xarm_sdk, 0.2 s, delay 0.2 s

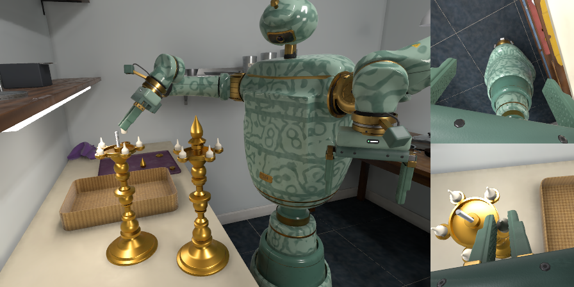R 547 -168 367, 70 -9 -71, -11 -99 1, 16. L 257 365 284, -1 0 -100, 57 -82 0, 110. Base. Camera 741 592 523, -53 -80 -28, -83 56 -3
right.set_servo_cartesian([546.8, -168.4, 366.8, 179.3, -44.4, -6.0])
right.set_gripper_position(122)
left.set_servo_cartesian([256.6, 365.5, 283.5, -179.9, 0.6, 35.0])
left.set_gripper_position(850)
base.move(0.0, 0.0, 0.0)

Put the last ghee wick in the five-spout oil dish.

right.set_servo_cartesian([549.7, -161.8, 349.3, 180.0, -45.0, -5.4])
right.set_gripper_position(102)
left.set_servo_cartesian([256.3, 364.5, 283.9, -179.9, 0.6, 35.0])
base.move(0.0, 0.1, 0.0)
